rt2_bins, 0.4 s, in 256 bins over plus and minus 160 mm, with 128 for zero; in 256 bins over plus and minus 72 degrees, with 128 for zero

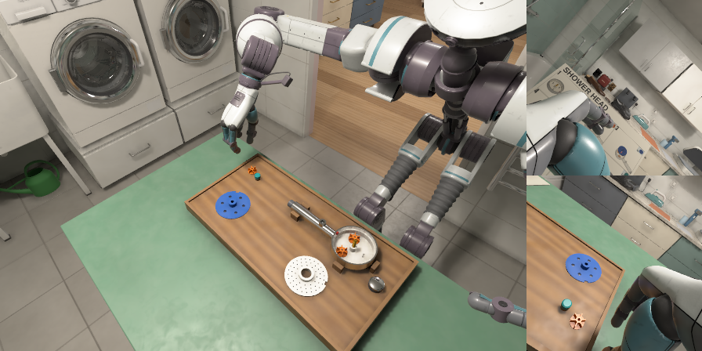R 570 -373 99, -4 -1 -100, 100 2 -5, 17, tips 21 32 153, 23 84 154, 9 54 93. L 759 310 276, 49 -85 -19, -87 -49 -7, 119, tips 21 13 152, 30 -130 154, 6 -130 154. Camera 1011 208 701, -46 -52 -71, -72 70 -5

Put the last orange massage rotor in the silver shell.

0 132 140 129 129 126 127 219 128 128 128 128 128 128 128 128 128 128 128 128 128 128 128 0 128 128 128 128 128 128 128 128 128
